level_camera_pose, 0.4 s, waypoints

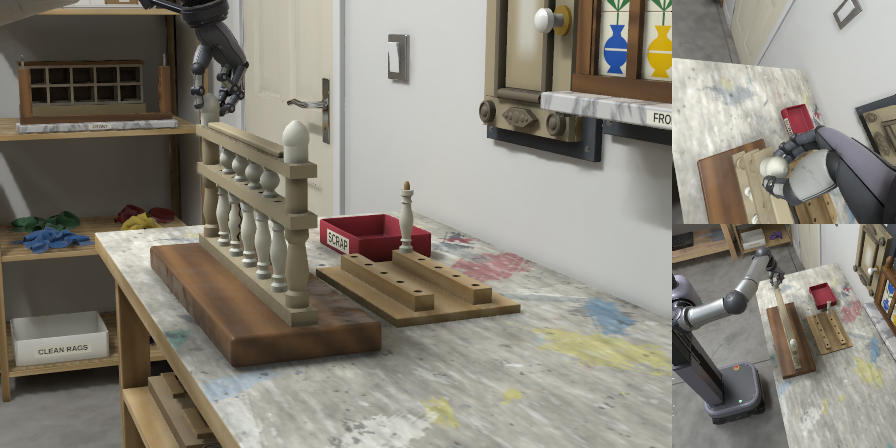R -177 124 1466, -22 95 -23, 67 32 67, 22, tips 13 22 104, 20 56 105, 5 57 105, -9 36 47. Base. Camera 364, 0 20 98, 100 0 0
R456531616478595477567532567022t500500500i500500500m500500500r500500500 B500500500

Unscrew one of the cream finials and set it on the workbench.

R456531616485595473545531584007t499516495i499493498m500493498
